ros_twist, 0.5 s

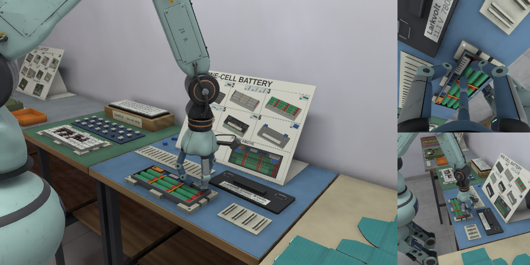R 370 -167 42, 2 3 -100, -100 -4 -2, 32, tips 0 -24 147, 20 12 147, -21 12 146. Base. Camera -168 -658 442, 69 63 -34, 68 -73 2

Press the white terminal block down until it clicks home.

twist: {linear: {x: 0.000, y: 0.000, z: 0.000}, angular: {x: -0.03, y: 0.00, z: 0.56}}
gripper: {position: 0.021}
thumb: {thumb_x: 0.000, thumb_y: 0.013, thumb_z: 0.000}
index: {index_x: -0.009, index_y: -0.006, index_z: 0.001}
middle: {middle_x: 0.009, middle_y: -0.004, middle_z: 0.000}
cmd_vel: {linear: {x: 0.000, y: 0.000}, angular: {z: 0.000}}
